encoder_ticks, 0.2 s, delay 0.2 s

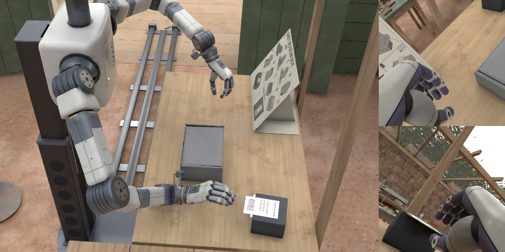R joints 32 48 -90 89 -71 -81 134, 552 -286 886, 90 -14 -42, 41 -6 91, 24, tips 15 27 124, 21 66 125, 4 67 125, -12 67 122, -27 69 109. L joints 65 64 -85 112 65 -40 32, 508 205 963, -9 -18 -98, -90 43 0, 20, tips 15 -29 124, 21 -65 126, 4 -64 125, -13 -65 121, -27 -66 109. Torso joints 794. Base. Camera 484 -1335 2134, -5 75 -66, 100 6 0
2409,2592,1027,3060,1243,1126,3572,24,15,27,124,21,66,125,4,67,125,-12,67,122,-27,69,109,2785,2779,1077,3323,2785,1599,2412,20,15,-29,124,21,-65,126,4,-64,125,-13,-65,121,-27,-66,109,794,0,0,2048

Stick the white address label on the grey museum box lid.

2458,2544,1030,2947,1265,1189,3620,24,15,27,124,21,66,126,4,66,125,-12,67,122,-27,69,109,2785,2779,1077,3322,2785,1599,2412,21,15,-29,124,21,-65,125,4,-63,125,-13,-65,121,-27,-66,109,795,0,0,2048
